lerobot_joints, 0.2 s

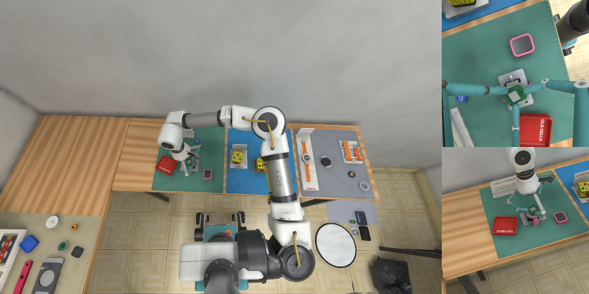R joints 117 -2 -113 87 -66 76 132, 433 145 21, -4 -11 -99, -61 79 -6, 34, tips 0 -22 166, 19 12 166, -21 13 168. Torso joints 265. Camera 136 -3 913, 40 -1 -92, -3 -100 0
{"j1.pos": 117.1, "j2.pos": -1.5, "j3.pos": -112.8, "j4.pos": 87.0, "j5.pos": -65.8, "j6.pos": 76.0, "j7.pos": 132.3, "grip.pos": 19, "thumb_x.pos": 0.0, "thumb_y.pos": -22.1, "thumb_z.pos": 165.9, "index_x.pos": 19.2, "index_y.pos": 11.9, "index_z.pos": 166.4, "middle_x.pos": -21.1, "middle_y.pos": 13.0, "middle_z.pos": 167.7, "t1.pos": 264.7}

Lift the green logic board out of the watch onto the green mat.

{"j1.pos": 117.5, "j2.pos": 0.2, "j3.pos": -112.1, "j4.pos": 89.3, "j5.pos": -66.9, "j6.pos": 73.7, "j7.pos": 133.2, "grip.pos": 11, "thumb_x.pos": 0.0, "thumb_y.pos": -18.7, "thumb_z.pos": 164.4, "index_x.pos": 14.7, "index_y.pos": 8.3, "index_z.pos": 163.9, "middle_x.pos": -15.1, "middle_y.pos": 9.0, "middle_z.pos": 164.2, "t1.pos": 265.0}
